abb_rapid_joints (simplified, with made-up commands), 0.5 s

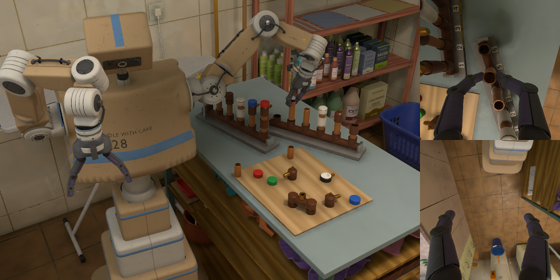R joints 149 3 -121 77 -84 60 61, 383 -144 1116, 0 0 -100, 0 100 0, 126, tips 0 -74 146, 0 74 147. L joints 26 134 -81 84 -68 41 -23, -82 676 952, -28 -13 -95, -36 93 -3, 16, tips 0 17 144, 0 -16 146. Torso joints 427. Base. Camera 1363 -180 1826, -80 28 -53, 35 94 -4
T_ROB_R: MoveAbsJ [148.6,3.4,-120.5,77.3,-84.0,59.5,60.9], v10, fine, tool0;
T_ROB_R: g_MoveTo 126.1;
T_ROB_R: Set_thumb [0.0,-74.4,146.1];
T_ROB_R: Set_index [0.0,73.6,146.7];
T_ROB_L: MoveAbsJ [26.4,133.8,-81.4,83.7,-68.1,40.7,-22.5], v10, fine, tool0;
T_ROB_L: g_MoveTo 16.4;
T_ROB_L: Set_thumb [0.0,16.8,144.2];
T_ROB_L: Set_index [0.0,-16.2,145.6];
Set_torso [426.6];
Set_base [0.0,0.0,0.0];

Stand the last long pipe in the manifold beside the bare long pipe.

T_ROB_R: MoveAbsJ [148.7,3.0,-120.6,77.0,-84.1,59.7,60.9], v10, fine, tool0;
T_ROB_L: MoveAbsJ [29.8,131.3,-84.0,84.7,-65.9,36.9,-19.8], v50, fine, tool0;
T_ROB_L: g_MoveTo 1.4;
T_ROB_L: Set_thumb [0.0,-22.4,117.5];
T_ROB_L: Set_index [0.0,37.5,98.7];
